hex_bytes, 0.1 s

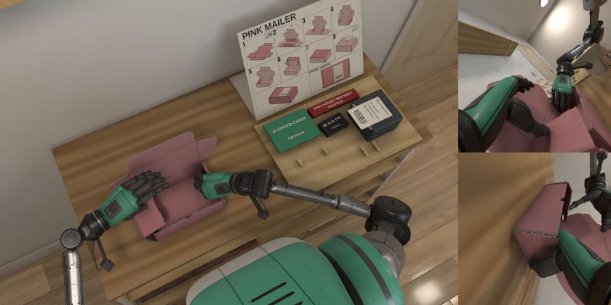R -49 1184 498, -29 69 67, -90 5 -44, 6, tips 12 36 123, 21 56 124, 5 56 124, -13 56 121, -27 58 109. L -189 1069 401, 56 62 55, -56 77 -31, 96, tips 16 6 124, 21 -106 124, 4 -106 125, -12 -107 121, -28 -104 102. Base. Camera 2004, 1 90 44, 100 -1 0

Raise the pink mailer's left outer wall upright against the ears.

800800800800800800FFF8008008008008008008008008008008008008008008007D88B774C7E2806814000800800800800800800800800800800800800800800800800800800
